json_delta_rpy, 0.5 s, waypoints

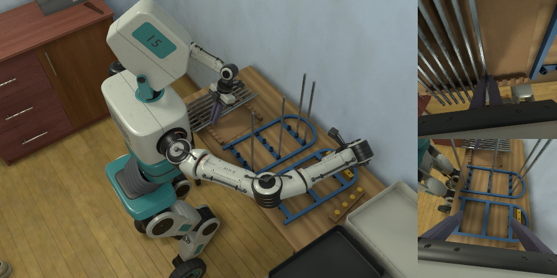R 476 -444 958, 2 54 -84, 100 -4 -1, 128. L 361 99 760, -41 -2 -91, 5 -100 0, 8. Base. Camera -246 -1008 2189, 29 56 -78, 84 -54 -8

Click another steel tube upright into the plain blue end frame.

{"right": {"position": {"x": -0.1, "y": 0.0, "z": 0.0}}, "left": {"position": {"x": 39.4, "y": -88.5, "z": 84.3}, "rotation": {"roll": -5.8, "pitch": -30.1, "yaw": -7.9}, "grip": 0.00}, "base": {"forward": 0.0, "left": 0.1, "turn_left": 0.0}}
